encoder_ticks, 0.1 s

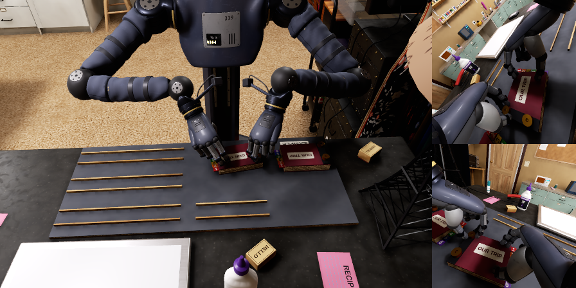R joints 63 41 -80 124 32 -62 88, 481 -14 813, 3 44 -90, 99 13 9, 47, tips 16 16 125, 23 78 125, 6 78 125, -10 40 66, -22 40 59. L joints 48 39 -53 120 46 -80 31, 489 89 812, 0 1 -100, -83 55 0, 13, tips 14 -33 124, 24 -62 126, 6 -61 125, -10 -40 66, -21 -39 59. Torso joints 572. Base. Camera 1180 -25 1491, -74 -1 -68, 2 100 -4
2760,2515,1143,3454,2407,1346,3050,47,16,16,125,23,78,125,6,78,125,-10,40,66,-22,40,59,2595,2487,1446,3416,2568,1140,2397,13,14,-33,124,24,-62,126,6,-61,125,-10,-40,66,-21,-39,59,572,0,0,2048

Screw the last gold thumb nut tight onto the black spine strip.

2748,2511,1135,3447,2383,1349,3053,48,8,14,125,23,78,125,6,78,125,-10,40,66,-22,40,60,2604,2503,1447,3388,2647,1191,2276,0,20,-72,104,20,-41,117,5,-43,116,-10,-40,63,-20,-39,56,571,0,0,2048
